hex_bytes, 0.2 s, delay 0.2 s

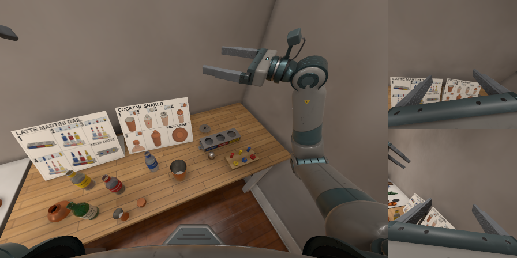R 75 190 470, -85 7 52, 52 -10 85, 128. L -450 111 318, -3 50 87, 88 -40 27, 128. Base. Head 0 49. Camera 1569, 0 75 66, 100 0 0

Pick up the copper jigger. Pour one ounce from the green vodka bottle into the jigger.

8047FB7F88008008000007FD8027F68008008000007647548CE800800
